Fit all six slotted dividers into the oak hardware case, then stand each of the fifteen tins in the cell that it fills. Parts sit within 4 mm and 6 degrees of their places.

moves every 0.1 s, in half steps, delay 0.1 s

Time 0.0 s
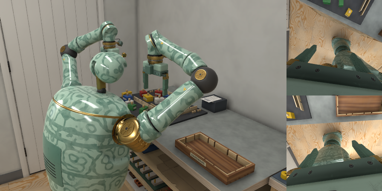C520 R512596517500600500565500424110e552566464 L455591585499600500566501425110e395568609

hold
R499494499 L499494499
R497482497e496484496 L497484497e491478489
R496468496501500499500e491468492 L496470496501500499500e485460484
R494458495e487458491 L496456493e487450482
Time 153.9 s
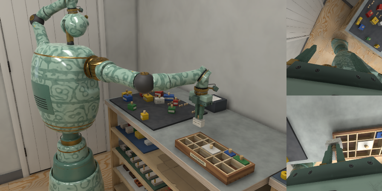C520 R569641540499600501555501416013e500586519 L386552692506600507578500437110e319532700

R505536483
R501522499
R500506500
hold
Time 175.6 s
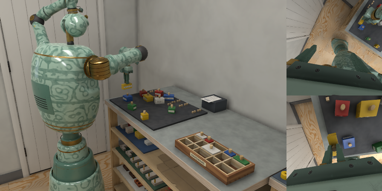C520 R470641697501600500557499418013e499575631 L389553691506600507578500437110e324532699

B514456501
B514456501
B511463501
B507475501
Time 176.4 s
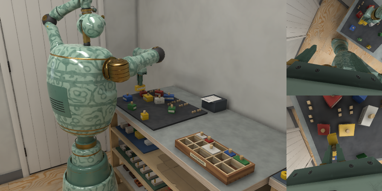C520 R491642689500600499557499418013e518575624 L410553682506600507578500438110e344532690

hold
hold
hold
hold
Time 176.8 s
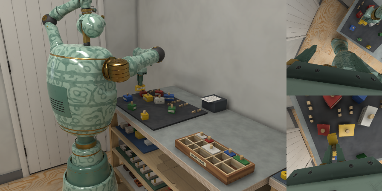C520 R492641689500600500557500418013e518575623 L411552682505600507578500437110e344532690

hold
hold
R524490486500494500500
R550482470500488500500
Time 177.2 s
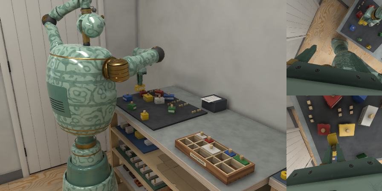C520 R493641688500600500559499419013e520575622 L410553682506600507578500437110e344532690

R576484451500482500500
R595494436497478500500
R602498426497476500500
R600500421499474501500
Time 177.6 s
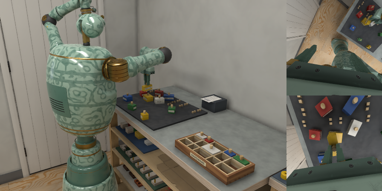C520 R510639677500600500569500428013e533575607 L411552682506600507578500437110e344532690

R596500417497474500500
R593500415497474500500
R592498410499474499500
R590498406499474499500
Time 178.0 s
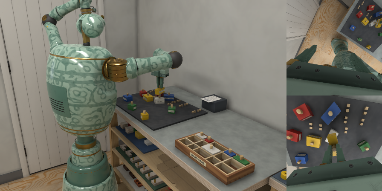C520 R531639659500600500582500443013e543577586 L411552682506600507578500437110e344532690

R586500402497474500500
R580500399499474501500
R577500397499474501500
R574500394497476500500
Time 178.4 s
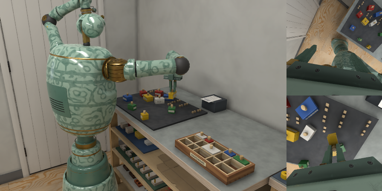C520 R551639634500600501593500463013e547580563 L411552682506600507578500437110e344532690

R567500393497476500500
R564500390497474500500
R561498387500474500500
R557498386500474500500
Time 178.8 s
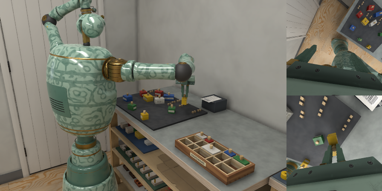C520 R566639611500600500598500482013e544582542 L411552682506600507578500437110e344532690

R552498382497474500500
R547500382497476500500
R544500382500476500500
R539498378500474500500
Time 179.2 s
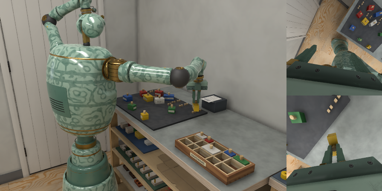C520 R577639585500600500600500501013e537583525 L411552682506600507578500437110e344532690

R534498376497474500500
R530498377497474500500
R525498376500474500500
R521498375500474500500e459504451
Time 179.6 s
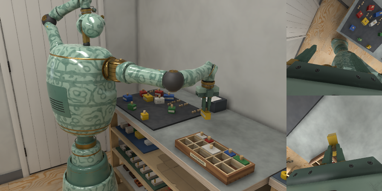C520 R583639558500600500598500521013e528582512 L411552682506600507578500437110e344532690

R515498375497474500500e460506458
R511500374497474500500e463508463
R505500374500474500500e463508466
R500504377500476500500e465510470
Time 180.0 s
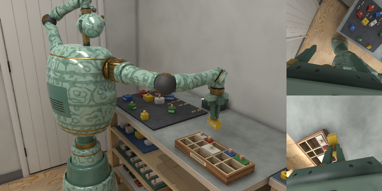C520 R586639533500600500593500538013e519584504 L411552682505600507578500438110e344532690

R496514393499478501500e469510477
R494528415497482500500
R497536453499490499500
R499534486
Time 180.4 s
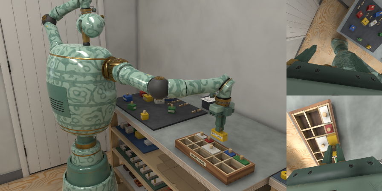C520 R585644512500600500586500551013e515586500 L411552682506600507578500437110e344531690

R501520501
hold
hold
hold
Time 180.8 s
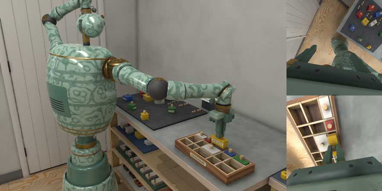C520 R585648512500600500586500551013e515586500 L411552682505600507578500437110e344531690

R499500499
R499506499501502499500
R497510500504502498500
R497508500
R499508499
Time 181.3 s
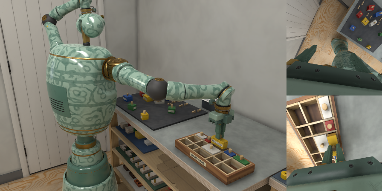C520 R585649512501600502586498551013e514587500 L411552682505600507578500437110e344531690

R499510499
R499510499
R500510500
R500510500
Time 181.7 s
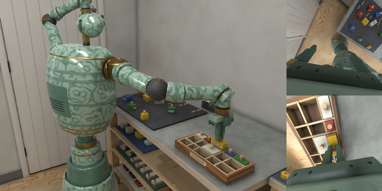C520 R585652512501600502586498551013e514587500 L411552682505600507578500437110e344531690

R499510499
R500508500
R500508500
R499510499
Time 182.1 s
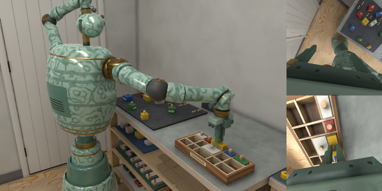C520 R585654512501600502586499551013e515587500 L411552682505600507578500437110e344531690

R500510500
R500510500
R499510501e501508499
R499508501
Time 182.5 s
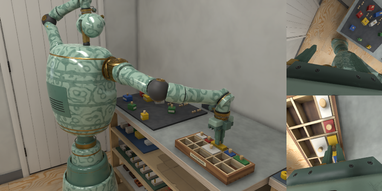C520 R585657512500600502586499551013e515588501 L411552682506600507578500437110e344532690

R500506500
R499504499500500500512
hold
hold
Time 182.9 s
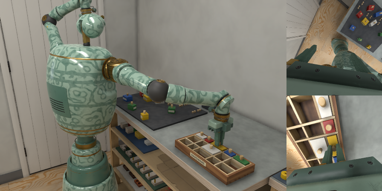C520 R585658512501600502586498551026e515589501 L411552682505600507578500437110e344532690

hold
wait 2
R500472503
R498448514500498500503
R491452554500492500500
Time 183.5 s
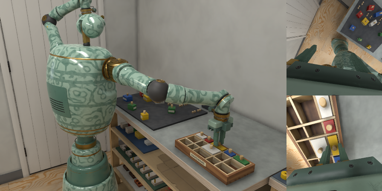C520 R585652513501600502586498551029e514587500 L411552682505600507578500437110e344532690

R484470594500486500500
R480488615500484500500e513496509
R479498622500482500500e520498516
R478500624501482501500e532498524
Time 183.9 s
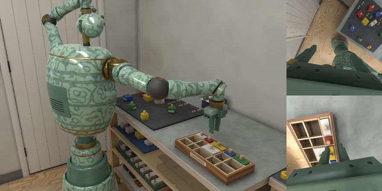C520 R581649536501600501579498561028e517586502 L411552682505600507578500438110e344532690

R475500621501482501500
R476500623500480500500
R475500624500480500500
R473498623501482501500
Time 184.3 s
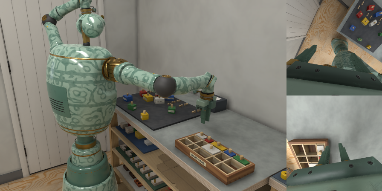C520 R576649559501600501571499571028e526584510 L411552682505600507578500438110e344532690

R472500621501482501500
R473500620501482501500
R473498620500482500500
R470498620501482499500
